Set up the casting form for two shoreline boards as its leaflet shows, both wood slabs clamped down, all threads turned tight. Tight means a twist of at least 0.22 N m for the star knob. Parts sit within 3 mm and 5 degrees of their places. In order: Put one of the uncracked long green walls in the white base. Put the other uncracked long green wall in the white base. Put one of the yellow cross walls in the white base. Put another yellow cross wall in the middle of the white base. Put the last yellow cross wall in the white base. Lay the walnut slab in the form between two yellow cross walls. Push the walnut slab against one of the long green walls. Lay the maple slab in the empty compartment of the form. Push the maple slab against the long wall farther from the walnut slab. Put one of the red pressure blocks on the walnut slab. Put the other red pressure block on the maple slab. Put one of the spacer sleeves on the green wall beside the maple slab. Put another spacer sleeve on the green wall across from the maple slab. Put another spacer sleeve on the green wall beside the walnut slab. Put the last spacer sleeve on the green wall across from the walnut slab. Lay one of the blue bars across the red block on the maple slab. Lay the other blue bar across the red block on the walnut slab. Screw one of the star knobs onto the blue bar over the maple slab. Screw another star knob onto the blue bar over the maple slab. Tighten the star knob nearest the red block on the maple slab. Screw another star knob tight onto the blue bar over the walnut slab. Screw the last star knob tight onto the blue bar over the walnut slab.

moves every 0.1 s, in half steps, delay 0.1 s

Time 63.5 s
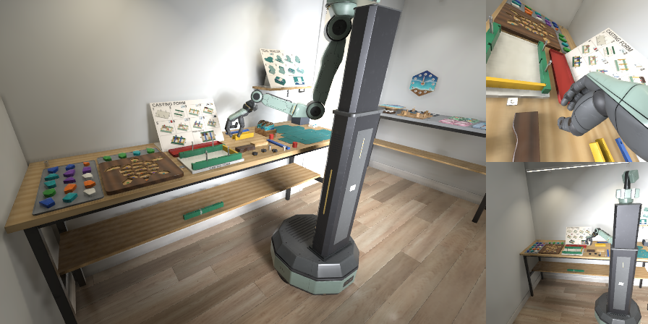C523 R494602600496600497400497507026t519533648i530579649m508579650r487548579e609561588

R514504581504534501500
R513506579504534501500
R513506579502534500500
R513504579502534500500
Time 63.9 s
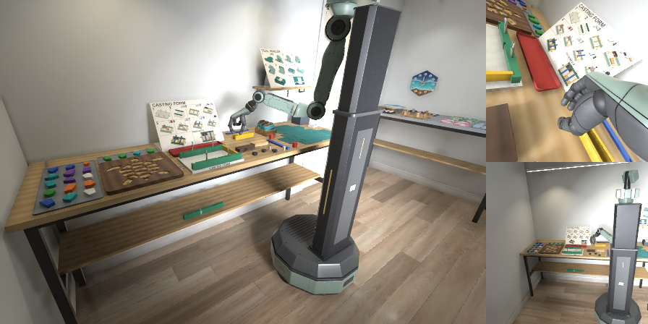C523 R496603616495600499405496530026t519533648i530579649m508579650r487548579e611562589

R511504579504534499500
R511506579504534499500
R513506579504534499500
R513506579504534499500
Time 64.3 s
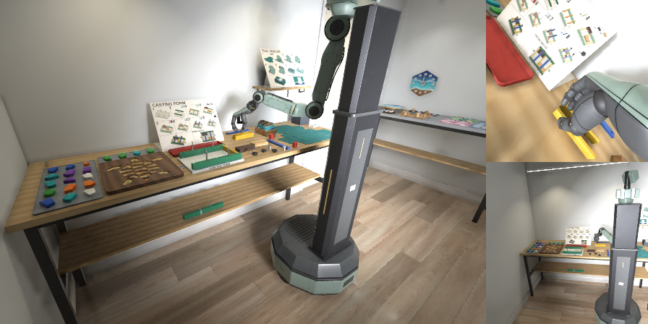C523 R499604634496600500416496554026t519533648i530579649m508579650r487548579e609561590

R511510575502532500500
R509516557502526500500
R505516538502518500500
R502510520
